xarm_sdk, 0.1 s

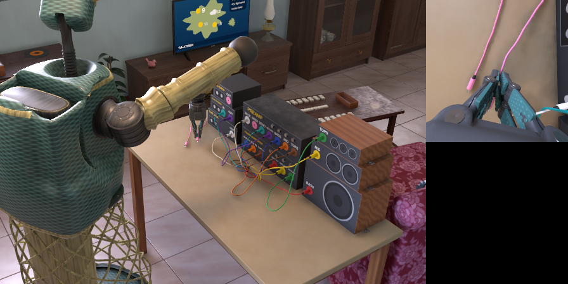R 708 -106 49, 0 0 -100, 53 -85 0, 6. Base. Camera -1189 -1286 1350, 74 43 -52, 50 -86 1
arm.set_servo_cartesian([708.4, -105.5, 49.5, -180.0, -0.1, 32.1])
arm.set_gripper_position(43)
base.move(0.0, 0.0, 0.0)

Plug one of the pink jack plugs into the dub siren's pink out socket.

arm.set_servo_cartesian([707.2, -105.5, 85.2, -179.9, 0.4, 48.1])
arm.set_gripper_position(4)
base.move(-0.1, 0.0, 0.0)
